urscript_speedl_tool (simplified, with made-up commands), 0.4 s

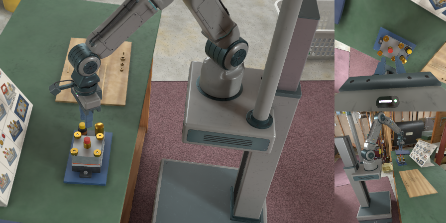R -155 1084 1107, 0 100 0, -49 0 87, 26. Base. Camera 1286, 5 68 73, 100 -8 0

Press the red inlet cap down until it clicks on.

speedl(in_tool([0.001, 0.000, -0.015, 0.00, 0.00, 0.00]), a=5)
rq_move(194)
set_base([0.000, 0.000, 0.000])
